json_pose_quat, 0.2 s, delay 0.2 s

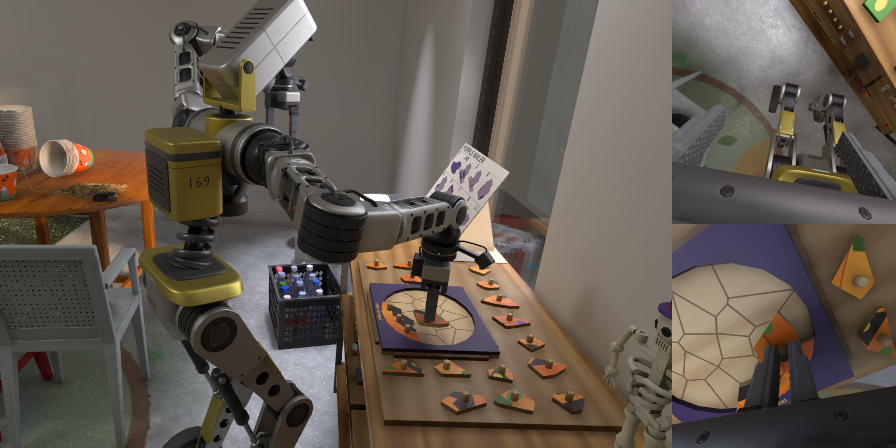R 234 -465 78, 0 1 -100, -79 -61 -1, 11. L 287 184 310, 0 0 -100, 0 -100 0, 110. Base. Camera -435 -988 549, 59 73 -34, 79 -61 6
{"right": {"position": [0.234, -0.465, 0.078], "rotation": [0.004, -0.898, 0.440, -0.001], "gripper": 0.011}, "left": {"position": [0.287, 0.184, 0.310], "rotation": [0.000, 1.000, 0.000, 0.000], "gripper": 0.110}, "base": [0.000, 0.000, 0.000]}

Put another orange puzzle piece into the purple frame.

{"right": {"position": [0.228, -0.482, 0.077], "rotation": [0.000, -0.886, 0.463, -0.001], "gripper": 0.000}}
